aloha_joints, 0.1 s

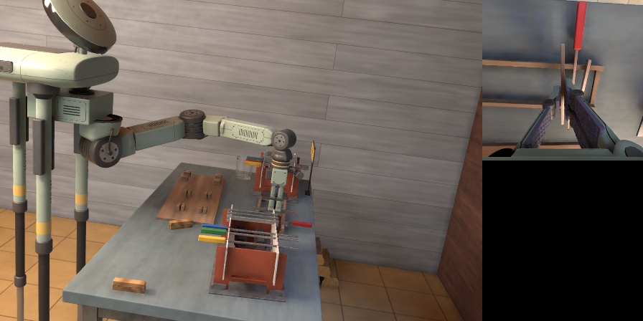R joints -50 101 93 74 78 91 -26, 822 138 66, 0 0 -100, 4 -100 0, 5. Torso joints 613. Base. Camera 814 -1494 659, -8 96 -26, 99 11 11
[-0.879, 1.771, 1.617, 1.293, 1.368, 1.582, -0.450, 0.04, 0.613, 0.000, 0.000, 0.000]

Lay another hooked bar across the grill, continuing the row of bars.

[-0.857, 1.832, 1.576, 1.287, 1.320, 1.638, -0.486, 0.00, 0.613, 0.000, 0.000, 0.000]
